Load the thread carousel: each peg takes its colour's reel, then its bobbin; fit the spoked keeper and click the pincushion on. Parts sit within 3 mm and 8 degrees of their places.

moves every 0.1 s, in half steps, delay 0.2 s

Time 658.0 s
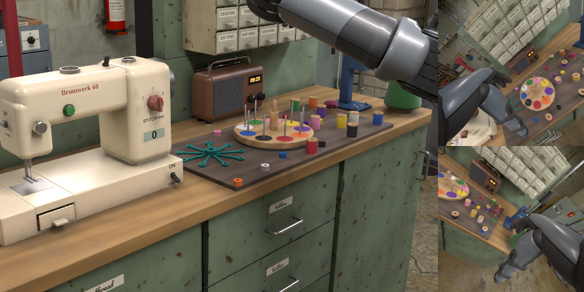C519 R659564651500600499436500577096t517487622i529606624m506607625r482607621e730575593 L559545601500600500564500423096t517513622i529394623m506393625r482393621e527518509

hold
B500500505
B500500518
L499500498 B500500537
R494498499 B500500554
L493500495 B500500564
R495498497 B500500567
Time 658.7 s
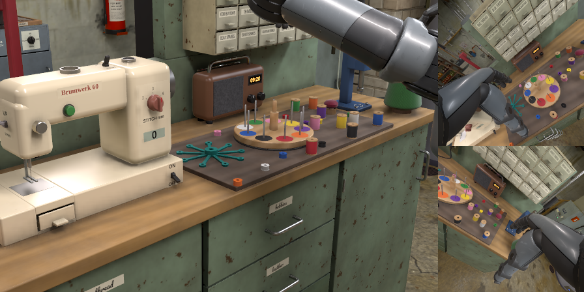C519 R645564652499600499429500570096t517487622i529606624m506607625r482607621e721574601 L551545592500600500571500429096t517513622i529394623m506393625r482393621e526518498

B500500565
B500500558
B500500547
B500500532
L501500502 B500500514
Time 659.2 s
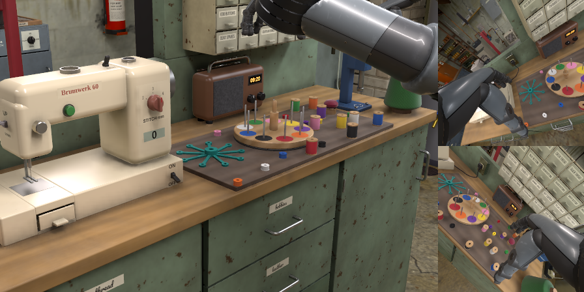C519 R610564648500600499415500553096t517487622i529606623m506607625r482607621e697574616 L532545568500600500585500447096t517513622i529394623m506393625r482393621e530518471

R504500502 L503500503
hold
hold
L500500500
hold
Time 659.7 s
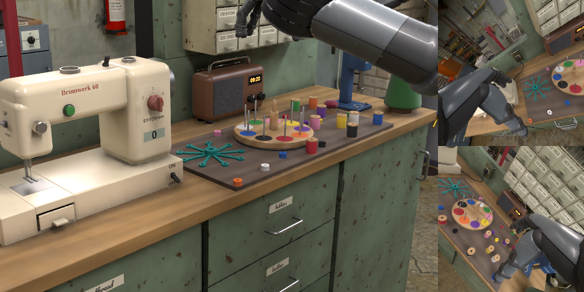C519 R607564647500600499414500551096t517487622i529606623m506607625r482607621e694574617 L531545566500600500586500449096t517513622i529394623m506393625r482393621e531518468

hold
hold
hold
hold
Rr501494501
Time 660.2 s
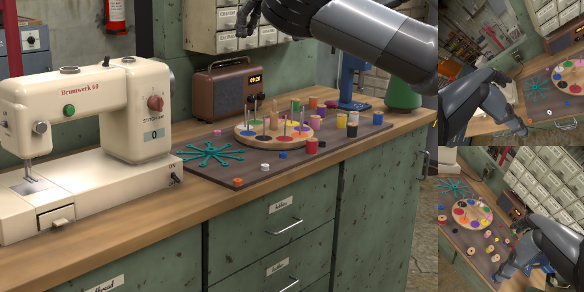C519 R607564647500600499414500551096t517487622i529606623m506607625r482607621e694574617 L531545566500600500586500449096t517513622i529394623m506393625r482393621e531518468

Rr503467498
Rr505439475
Rr504447454
Rr501473452
Rr500494472
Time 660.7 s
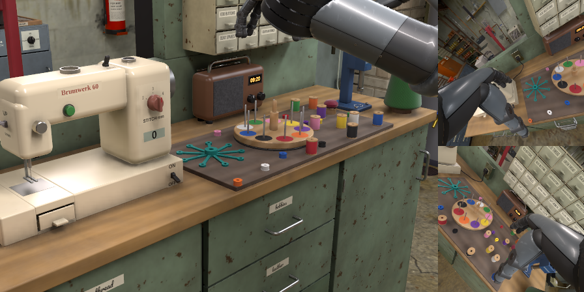C519 R607564647500600499414500551096t517487622i529606623m506607625r487546596e694574617 L531545566500600500586500449096t517513622i529394623m506393625r482393621e531518468

hold
Rr500499496
R499504498500502500500t500505501i500496501m500495500r500500498 L496498493
R496514495500506500500t500510502i499490501m500489500 L488496479500498500500
R490536488500508500500t500514502i499489501m500488500 L476498458500496500500
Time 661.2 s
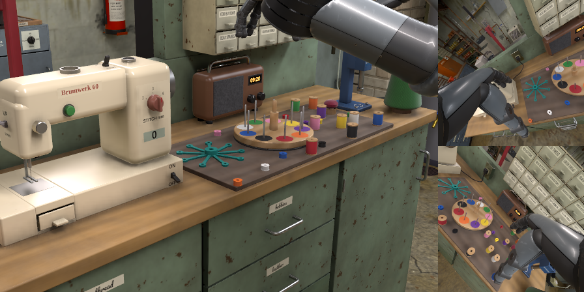C519 R607564647500600499414500551096t517488622i529605624m506606625r487540567e694575617 L530545565500600500586500449096t517513622i529394623m506393625r482393621e531518468

R484566480502512499500t500511501i499488500m500488500 L460502432500494500500
R477588475502514499500t500507500i499489500m500488500 L449506412500494500500
R477600472500514500500i499489500m500488500 L446508405500494500500
R478602474500514500500t500504498i499489500m500488500 L444512406500492500500
R478604476501514502500t500509500i499490500m500490500 L447514409500492500500
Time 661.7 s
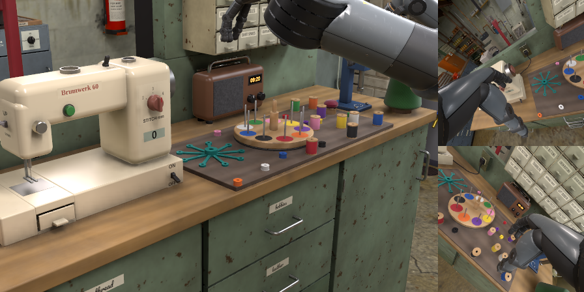C519 R602583642500600499420501560066t517503624i527585625m506585625r487540567e698581611 L519546547500600500589500454096t517513622i529394623m506393625r482393621e532521449

R481604480501514502500t500511500i500495500m500495500 L448514411497494500500
R484598480500514500500t500511500i500497500m500497500 L448514411497494500500
R486584483502514499500t500504499i500496499m500496499e505508491 L445516411500494500500
R490560488502512499500t500499500i500499500m500499500 L444518409500492500500
R494534492500508500500t499500500i500499500 L447518407500492500500
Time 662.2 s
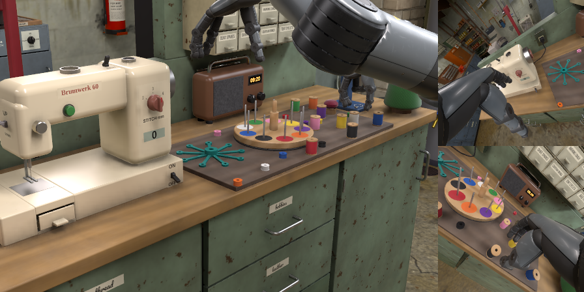C519 R597609636500600500429500570042t517516624i526575625m506575624r487540567e702585606 L505550522500600500591500459096t517513622i529394623m506393625r482393621e541525426

Rt500511499i500496499m500496499r500500499 L448518408500492500500
Rt500502500i500501500m500501500r500500501 L448520411500494500500
Rt500501500i500502500m500501500r500500501 L450520417500494500500
L457520429498492501500
Rt500499500 L472518453
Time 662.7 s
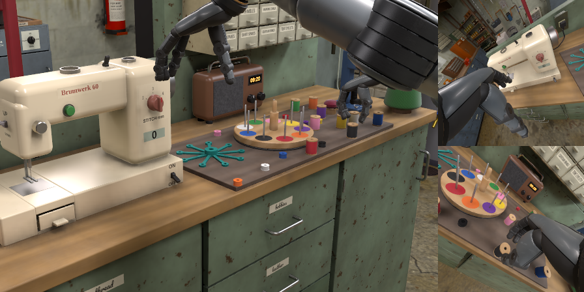C519 R597613635500600499432500573039t517519623i526574624m506574624r487540567e701586605 L490555498500600501594500465096t517513622i529394623m506393625r482393621e555525412

L484512474500496500500
R501502502 L494506492
R501500502
hold
hold
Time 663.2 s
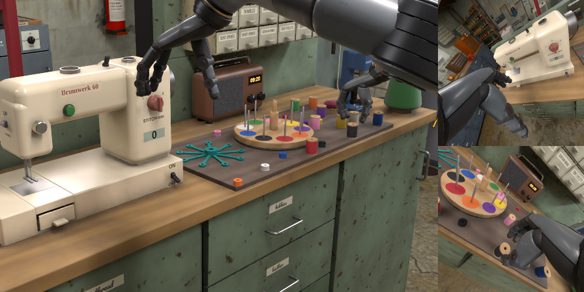C519 R597614635500600499432500573040t517518623i526575624m506575624r487540567e702586605 L486558491500600500595500468096t517513622i529394623m506393625r482393621e558525409

hold
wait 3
R499514498
R497526497
R499532498
R500530500t500503500i500498500m500498500
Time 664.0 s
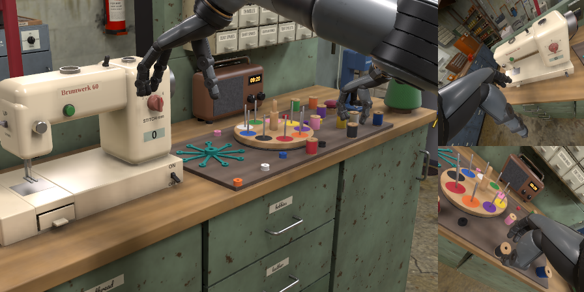C519 R596616635500600499432500573040t517518623i526575624m506575624r487540567e702587605 L486558491500600500595500468096t517513622i529394623m506393625r482393621e558525409

R502522499t500508500i499492500m500492500
R502512499t500512500i499489500m500489500
R500506500t500508500m500493500
Ri500499500m500499500r500500499
Rt501509497i500498499m500498498r500500497
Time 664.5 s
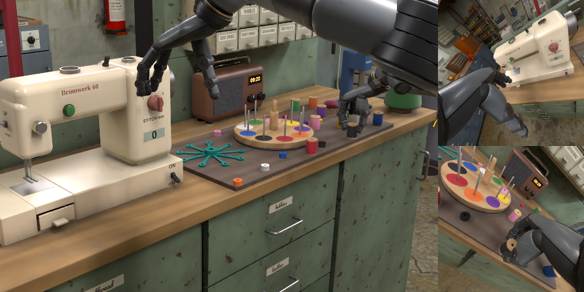C519 R596621635500600499432500573023t516526624i525566625m506566625r487540567e702588603 L486558491500600500595500468096t517513622i529394623m506393625r482393621e558525409

Rt502515495i500495498m500494497
Ri500493498r500500497
Rt501514497i499491498m500492498r500500497
R500496500r500500497
R499480498501496502500r500500497
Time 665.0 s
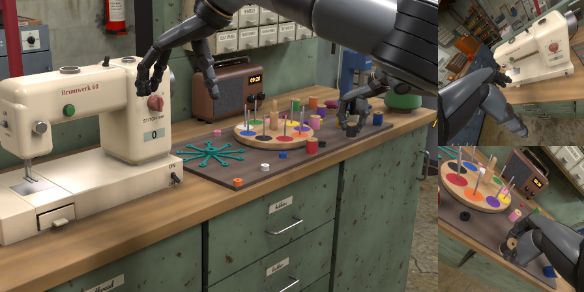C519 R596621635500600499432500573021t517529623i525567624m506566624r487540563e702588603 L486558491500600500595500468096t517513622i529394623m506393625r482393621e558525409

R493460498501492502500t502515496r500500497
R472438492498488501500
R449424485499484498500r500501497
R428428479500484500500
R413440473500484500500
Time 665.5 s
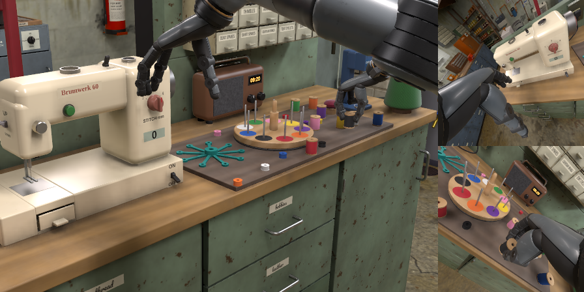C519 R591609633500600500425500567021t517528623i525566624m506566624r487541559e697585610 L486558491500600500595501468096t517513622i529394623m506393625r482393621e558525410

R403454470500484500500r500501499 L500500500
R399462469500484500500
R398472467500484500500
R397478465498484501500
R397486465498484501500
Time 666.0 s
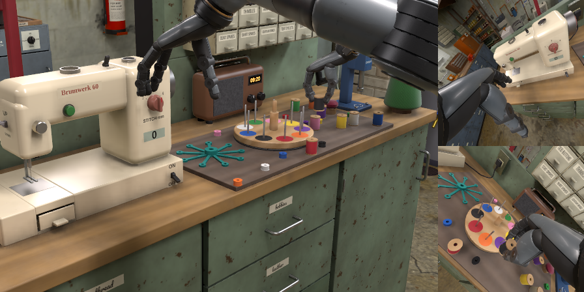C519 R565597625501600500416501555021t517528623i525566624m506566624r486542557e671579625 L486558491500600500595501468096t517513622i529394623m506393625r482393621e558525409

R397492465500484503500
R400500466500484503500
R407508468500484503500
R433516478500486503500
R461520488500488503500
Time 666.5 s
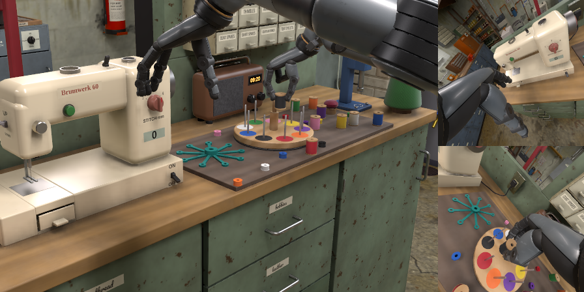C519 R539595616501600500409501542021t517528623i525566624m506566624r486542557e644580625 L486558491500600500595500469096t517513622i529394623m506393625r482393621e558525409

R486516496 L501498502
hold
hold
hold
R496502495
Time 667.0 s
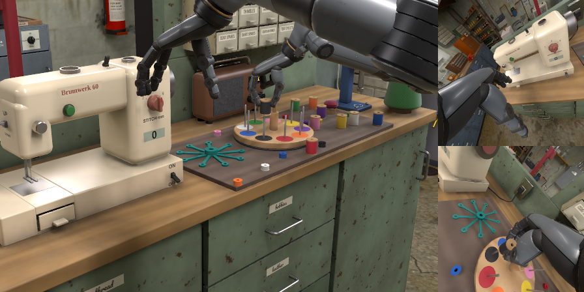C519 R534598615500600500407500537021t517528623i525566624m506566624r486542557e640581624 L486558492500600500595500468096t517513622i529394623m506393625r482393621e558525410

R494504492 L502500499
R495508494
R499514498
R500524500
R500534500
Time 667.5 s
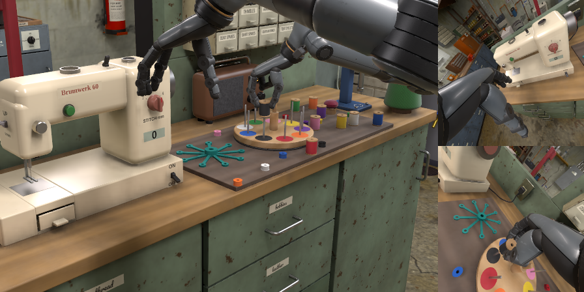C519 R533600614500600500407500537021t517528623i525566624m506566624r486542557e640582623 L486558491500600500595500468096t517513622i529394623m506393625r482393621e558525409

R500548500
R500554500 L500500500
R500550500
R500540500t501511497i500495499m500495498
R500524500t500504499i500498499m500498499
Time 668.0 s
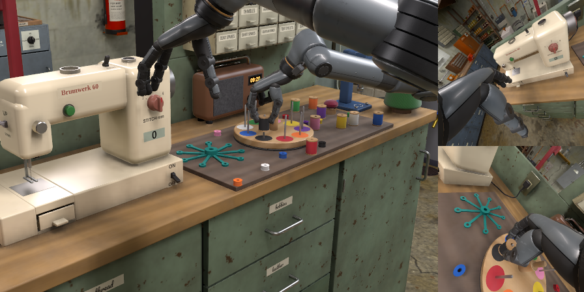C519 R533612614500600500407500537021t517528623i525566624m506565624r486542557e642586622 L486558491500600500595500468096t517513622i529394623m506393625r482393621e558525409

R499512498t500499500i500501500m500501500
R500506500t500499500
Rt500499500i500502500m500502500
Rt500498500i500503500m500502500
Rt500494500i501506500m500506500r500499502
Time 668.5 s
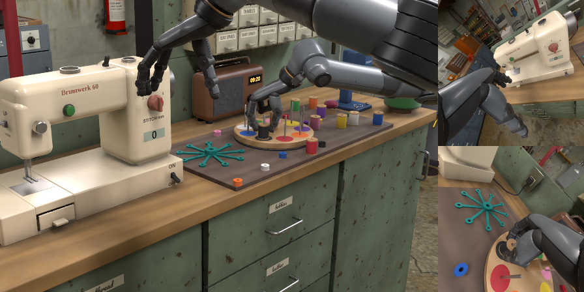C519 R533615614500600500407500537025t516526624i525568624m506567624r486542557e643588621 L486558491500600500595500468096t517513622i529394623m506393625r482393621e558525409

R500500500t501494500r500499505
Rr500498506
Rr500499506
R501488502r500499505
R501468502500502500500m500501500r500500503
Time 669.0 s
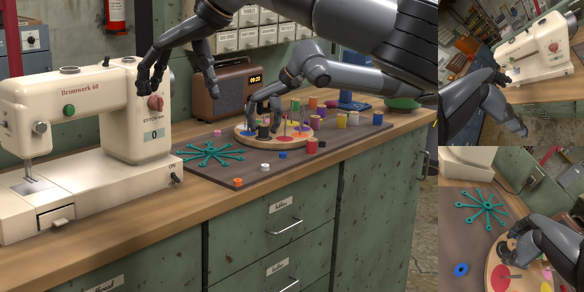C519 R533615614500600500407500537037t517520623i526574624m506573624r487540563e643588621 L486558491500600500595500468096t517513622i529394623m506393625r482393621e558525409

R507440496t500499500i500501500m500502500r500500502
R516414492500504500500
R540420483500506500500i500501500e514470517
R567446471
R586488466499504498500 L501500502
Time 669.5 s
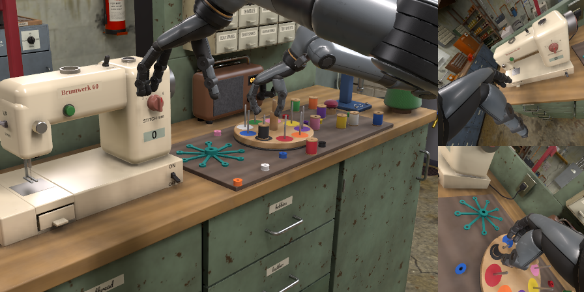C519 R537599612499600500408499540039t517519623i526575624m506575624r487540567e643582624 L486558491500600500595500468096t517513622i529394623m506393625r482393621e558524409

R590528465499506498500
R584556467
R571568470502504499500
R551562477500504497500 L500500497
R527548486499504498500
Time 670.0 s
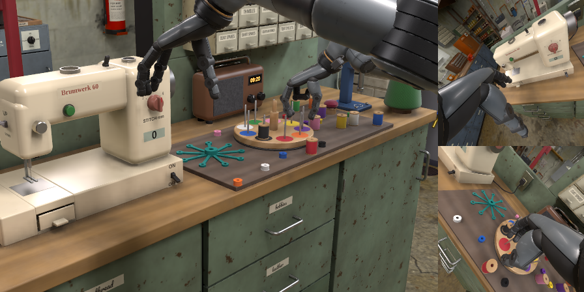C519 R559606603499600500410499544040t517519623i526575624m506575624r487540567e664585623 L486558492500600500595500468096t517513622i529394623m506393625r482393621e558524410

R512528496
R504512499 L498500501
hold
R500500500
hold
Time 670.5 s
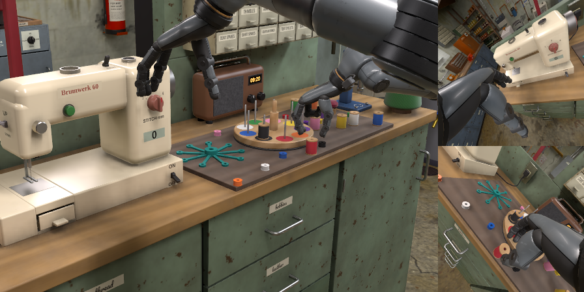C519 R563613602500600500411500545040t517519623i526575624m506575624r487540567e668587621 L486558491500600500595500468096t517513622i529394623m506393625r482393621e558524409

R500508500
R502522499
R502530499
R501532502t500501500 L501500502
R500526500t500506500i499494500m500494500
R500516500t500512500i499489500m500489500
